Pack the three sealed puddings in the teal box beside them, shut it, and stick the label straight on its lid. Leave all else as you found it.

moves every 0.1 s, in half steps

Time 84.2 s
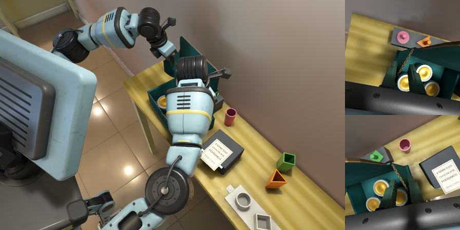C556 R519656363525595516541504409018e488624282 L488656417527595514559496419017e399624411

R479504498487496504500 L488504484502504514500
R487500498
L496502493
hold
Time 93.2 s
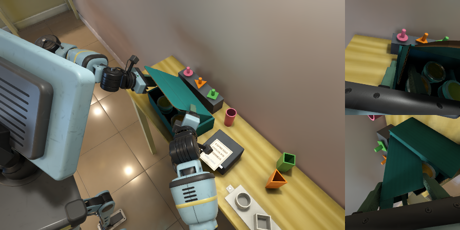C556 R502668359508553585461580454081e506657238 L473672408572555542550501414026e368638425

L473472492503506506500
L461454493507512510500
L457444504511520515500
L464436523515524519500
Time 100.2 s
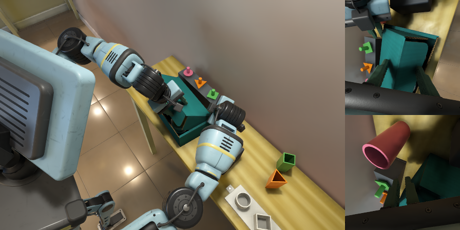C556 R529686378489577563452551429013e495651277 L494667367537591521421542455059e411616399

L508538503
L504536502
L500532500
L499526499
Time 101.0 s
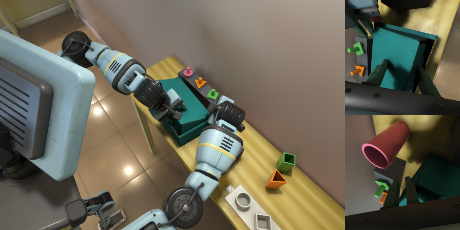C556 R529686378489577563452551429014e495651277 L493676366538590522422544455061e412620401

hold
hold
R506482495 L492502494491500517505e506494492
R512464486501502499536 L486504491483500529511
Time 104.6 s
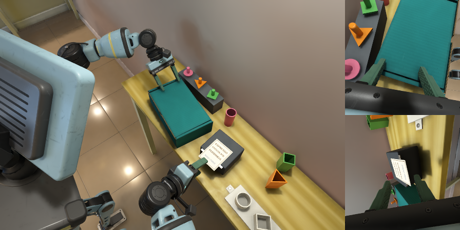C556 R512677314565550558463587467050e503651210 L486681410538581455417508445072e390644419

hold
hold
R503502503
R511508512
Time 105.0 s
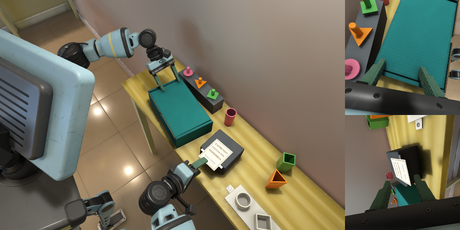C556 R512677315565550558463587467050e503652211 L486681410538581455417508445072e390644419

R520516522
R524518526
R526518525
R523516522
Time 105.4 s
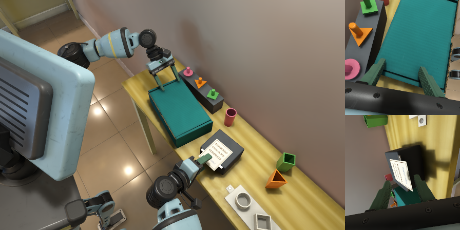C556 R517681320565550558463587467050e504654214 L486681410538581455417508445072e390644419

R519512518e504496510
R512506510e503494506
Re501496501
hold
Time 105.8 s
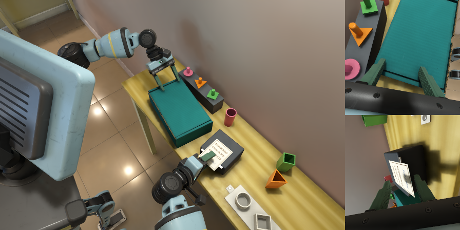C556 R520682322565550558463587467050e505653216 L486681410538581455417508445072e390644419

R500498500500498500460
R500500500500500500460
R501500501500500500460
R501500501500500500467
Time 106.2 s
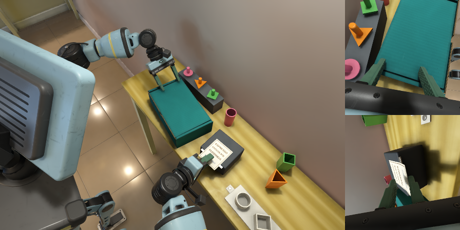C556 R520682322564550558463587467019e505653216 L486681410538581455417508445072e390644419

hold
hold
R500496500
R496482498
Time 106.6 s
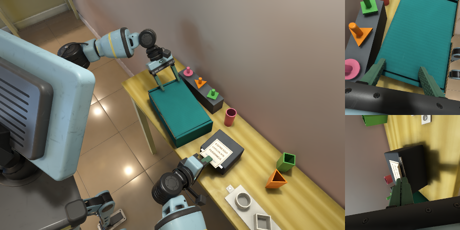C556 R520682322565550558463587467000e505653216 L486681410538581455417508445072e390644419

R490462501
R480442516497502503500
R470432536497504506500
R462434554497508506500 L501508499
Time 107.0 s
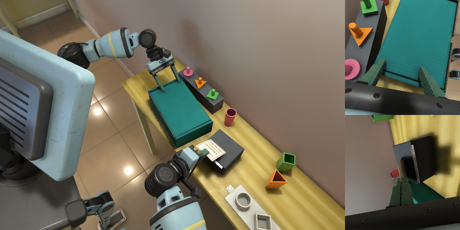C556 R515670325564552557461586466000e506647222 L486681410538581455417508445072e390644419

R459444568495510507500
R454464580494510508500
R451486589494510508500e486474627
R452496593494512508500e477478625
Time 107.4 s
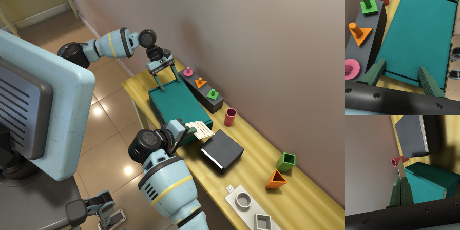C556 R506662342565557549453582466000e506640248 L486681410538581455417508445072e390644419

R454500592494512508500
R454500592494512508500
R453500590494512508500
R451500591494512508500
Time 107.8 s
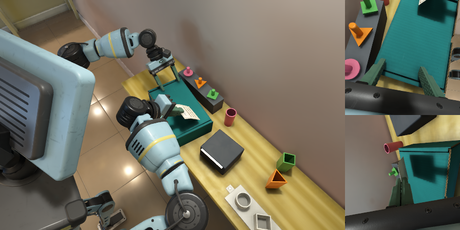C556 R495662362566564540445577467000e497637274 L486681410538581455417508445072e390644419

R454500589495512510500
R462500573497508508500
R472500553497506506500
R488500528
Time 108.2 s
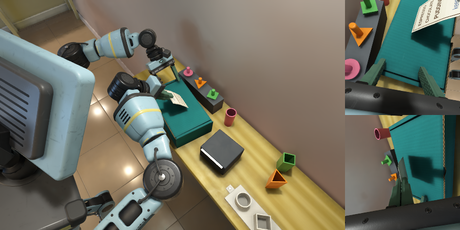C556 R487662378564569532438572469000e484636292 L486681410538581455417508445072e390644419

R497500508
hold
hold
hold
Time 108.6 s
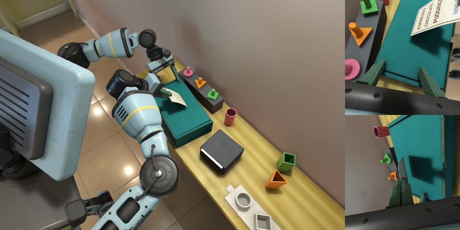C556 R486661379564569532438572469000e483635292 L486681410538581455417508445072e390644419

hold
R501522501
R501544501
R500558500
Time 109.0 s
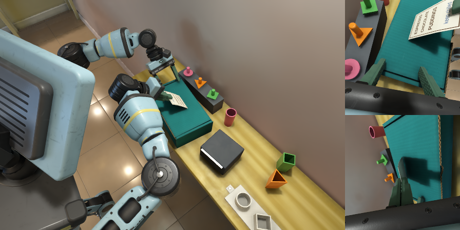C556 R486668380564569533438572469000e483638292 L486681410538581455417508445072e390644419

R500558500
R500550500
R500538500
R500530500
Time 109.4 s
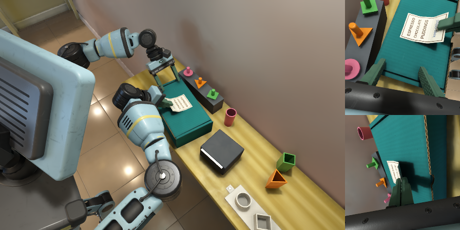C556 R486678379564569533438572469000e484644292 L486681410538581455417508445072e390644419

R501526501
R501516501
R500504500499500501513
R500504500
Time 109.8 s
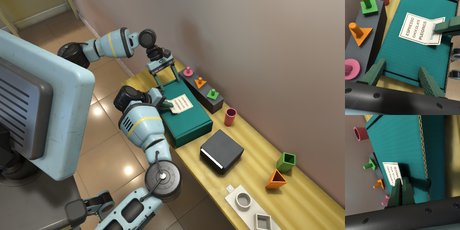C556 R486680379564569532438572469011e484645292 L486681410538581455417508445072e390644419

hold
hold
R500498500
R494492497
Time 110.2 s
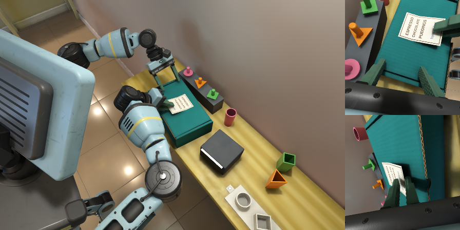C556 R486680379564570532438572469013e484645292 L486681410538581455417508445072e390644419

R487488495
R479488489
R474490486
R482494492
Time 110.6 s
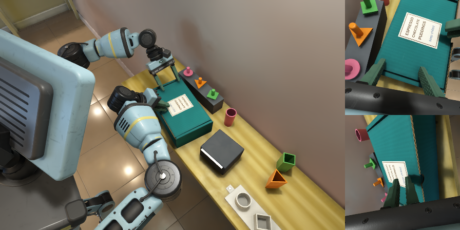C556 R481677377564570532438572469013e484644292 L486681410538581455417508445072e390644419

hold
R500502500500500500500
hold
R506502503
R530502518
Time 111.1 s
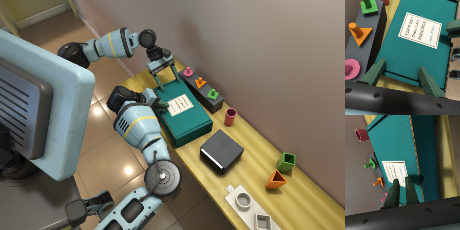C556 R482678378564570532438572469013e484644292 L486681410538581455417508445072e390644419

R554506529
R543520523
R517532509
R501522501
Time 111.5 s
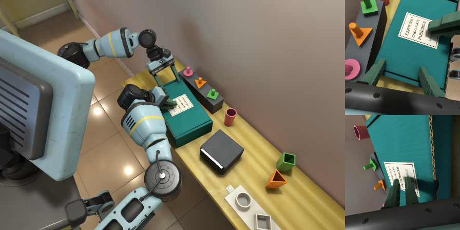C556 R489681381565569532438572469011e483645292 L486681410538581456417509445071e390644419

R501512501
R504498502
R510484505
R529482514
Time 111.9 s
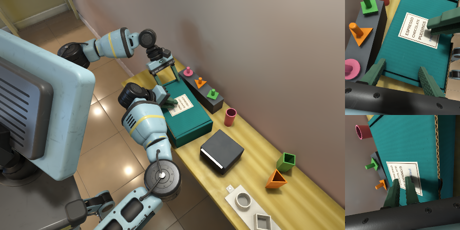C556 R491678382564570532438572469013e483644292 L486681410538581455417508445072e390644419

R543494523
R533516518
R514530506
R501522501
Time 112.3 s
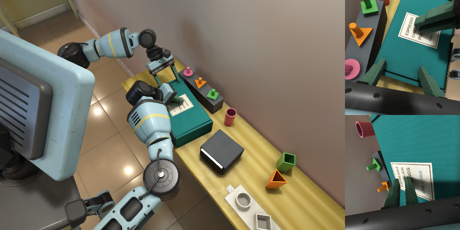C556 R496680385564569533438572469011e483645293 L486681410538581456417509445071e390644419

R503514500
R504500502
R510486505
R529484514
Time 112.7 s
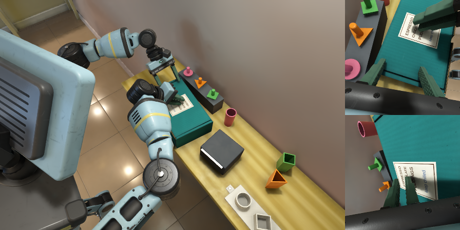C556 R497679385564570532438572469013e483644293 L486681410538581455417509445072e390644419

R543494523
R532516517
R512530508
R504522502
